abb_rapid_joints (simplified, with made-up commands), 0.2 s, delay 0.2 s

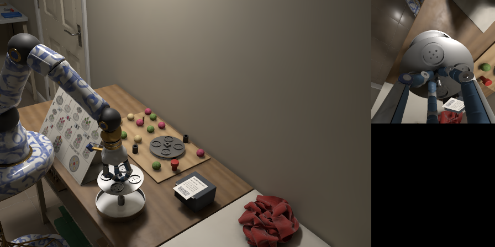R joints 66 23 9 107 3 47 -65, 310 -376 1005, 11 0 -99, 99 8 11, 15, tips 0 -7 145, 17 10 145, -18 7 145. Torso joints 577. Base. Camera -181 -1222 1861, 58 62 -53, 77 -64 9
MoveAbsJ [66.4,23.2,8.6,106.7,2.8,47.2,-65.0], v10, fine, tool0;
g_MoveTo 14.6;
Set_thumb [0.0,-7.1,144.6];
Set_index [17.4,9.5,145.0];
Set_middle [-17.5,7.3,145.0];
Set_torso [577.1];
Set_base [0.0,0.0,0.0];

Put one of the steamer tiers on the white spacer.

MoveAbsJ [65.3,24.2,7.5,108.3,3.0,44.1,-61.2], v40, fine, tool0;
g_MoveTo 0.0;
Set_thumb [0.0,-7.4,144.6];
Set_index [-1.1,5.5,136.5];
Set_middle [2.0,7.3,136.5];
